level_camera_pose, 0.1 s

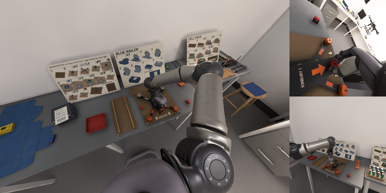R 115 594 343, 0 100 0, 82 0 -58, 17, tips 14 21 104, 21 51 106, 4 50 105, -9 36 47. Base. Head -22 55. Camera 666, 0 82 57, 100 0 0
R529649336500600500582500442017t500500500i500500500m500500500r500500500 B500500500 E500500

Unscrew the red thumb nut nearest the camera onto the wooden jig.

R528648336500600500599500510002t502516495i498488496m501492497
